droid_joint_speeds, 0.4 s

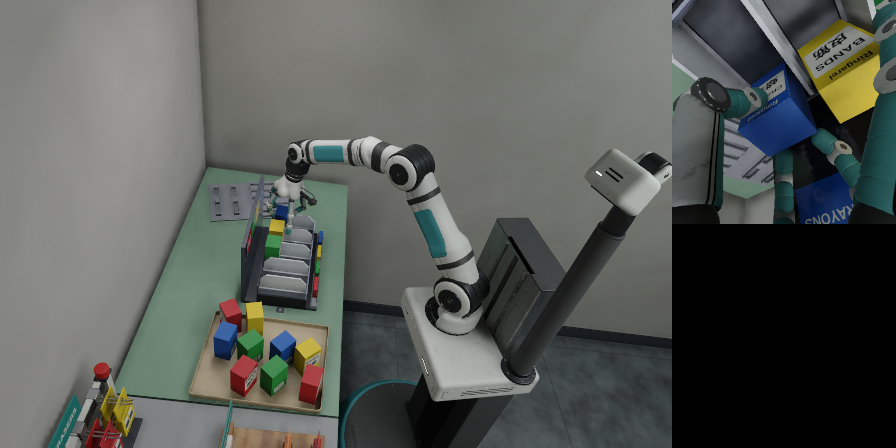R joints 52 37 80 9 54 -45, 491 -498 156, 18 -4 -98, 96 -20 19, 55, tips 0 -36 147, 99 -32 139, 21 29 147, -21 29 146, -100 -32 139. Torso joints 683. Base. Camera 654 774 1228, -21 -73 -65, -98 16 13

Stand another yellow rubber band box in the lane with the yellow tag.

[0.04, -0.08, 0.15, 0.18, -0.20, -0.17, 0.64, 0.000, 0.000, 0.000, 0.006, -0.002, -0.003, 0.000, 0.000, 0.000, 0.000, 0.000, 0.000, -0.005, -0.003, -0.004, 0.000, 0.000, 0.000, 0.000]
